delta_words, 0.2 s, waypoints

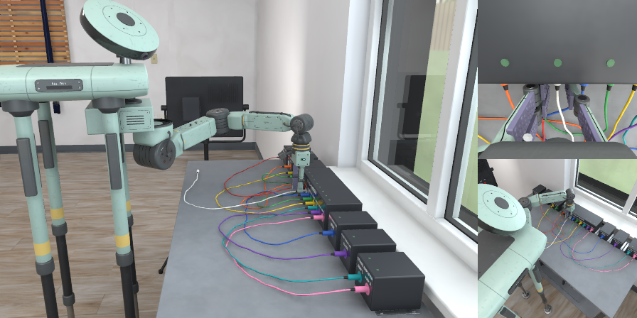R 233 537 1436, 0 100 0, 6 0 -100, 23. Base. Camera 597, 0 29 96, 100 0 0

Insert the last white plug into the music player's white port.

R left 20 up 25 near 1 ccw 3 B500500500
